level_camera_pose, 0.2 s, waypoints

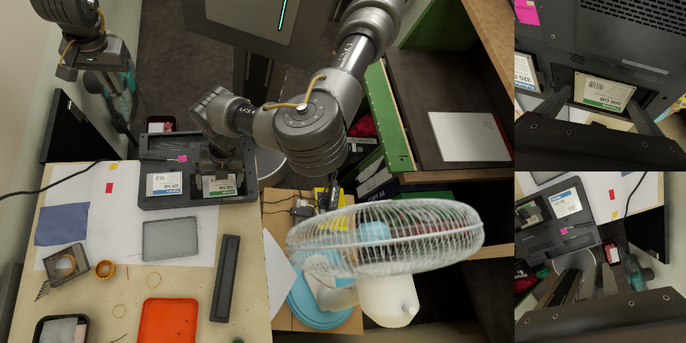R -276 545 419, -1 100 0, -100 -1 -3, 10. L -34 762 265, -5 96 -29, 99 8 11, 102. Base. Camera 1529, 9 92 37, 99 -10 0
R431636355499600500400499497010 L492690316495596471599508511102 B500500500

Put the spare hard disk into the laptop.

R431636355500600500400500497000 L492689316495596472599509511102
